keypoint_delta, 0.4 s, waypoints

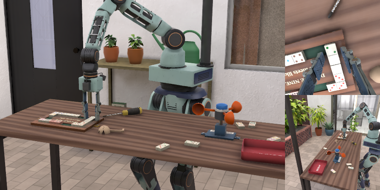R -236 554 1822, 0 100 0, 93 0 -36, 46. Base. Camera 590, 0 24 97, 100 0 0

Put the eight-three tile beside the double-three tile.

R506482500 B500500500
